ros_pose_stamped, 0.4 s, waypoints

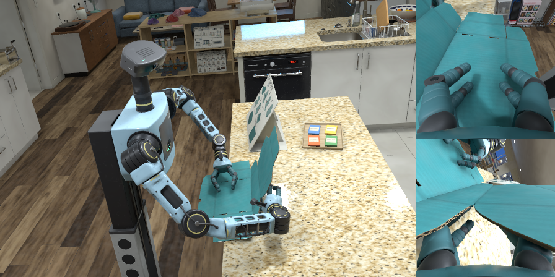R 482 -14 998, -15 97 -17, 38 22 90, 44, tips 18 -31 131, 19 29 131, -19 30 131, -19 -29 131. L 305 125 946, 13 -84 -52, -99 -11 -6, 48, tips 19 32 131, 19 -32 131, -19 -30 130, -19 33 132. Base. Camera 450 -1351 1969, -12 88 -46, 99 8 -10
right_pose: {position: {x: 0.4817, y: -0.0144, z: 0.9978}, orientation: {x: -0.102, y: -0.758, z: -0.618, w: 0.182}}
right_gripper: {position: 0.0439}
right_thumb: {thumb_x: 0.0185, thumb_y: -0.0309, thumb_z: 0.1313}
right_index: {index_x: 0.0186, index_y: 0.0292, index_z: 0.1311}
right_middle: {middle_x: -0.0186, middle_y: 0.0300, middle_z: 0.1314}
right_ring: {ring_x: -0.0186, ring_y: -0.0294, ring_z: 0.1314}
left_pose: {position: {x: 0.3045, y: 0.1253, z: 0.9462}, orientation: {x: 0.640, y: -0.592, z: 0.382, w: 0.306}}
left_gripper: {position: 0.0478}
left_thumb: {thumb_x: 0.0186, thumb_y: 0.0321, thumb_z: 0.1313}
left_index: {index_x: 0.0186, index_y: -0.0319, index_z: 0.1310}
left_middle: {middle_x: -0.0186, middle_y: -0.0301, middle_z: 0.1304}
left_ring: {ring_x: -0.0186, ring_y: 0.0330, ring_z: 0.1316}
base: {forward: 0.0000, left: 0.0000, turn_left: 0.000}

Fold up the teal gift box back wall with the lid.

right_pose: {position: {x: 0.4336, y: -0.0102, z: 1.0082}, orientation: {x: 0.156, y: -0.778, z: -0.606, w: 0.048}}
right_thumb: {thumb_x: 0.0186, thumb_y: -0.0299, thumb_z: 0.1315}
right_index: {index_x: 0.0186, index_y: 0.0298, index_z: 0.1312}
right_middle: {middle_x: -0.0186, middle_y: 0.0296, middle_z: 0.1313}
right_ring: {ring_x: -0.0186, ring_y: -0.0301, ring_z: 0.1317}
left_pose: {position: {x: 0.3075, y: 0.1262, z: 0.9407}, orientation: {x: 0.664, y: -0.573, z: 0.338, w: 0.342}}
left_gripper: {position: 0.0481}
left_thumb: {thumb_x: 0.0185, thumb_y: 0.0322, thumb_z: 0.1307}
left_index: {index_x: 0.0186, index_y: -0.0318, index_z: 0.1310}
left_middle: {middle_x: -0.0186, middle_y: -0.0368, middle_z: 0.1327}
left_ring: {ring_x: -0.0186, ring_y: 0.0334, ring_z: 0.1315}
base: {forward: 0.0000, left: 0.0001, turn_left: 0.000}
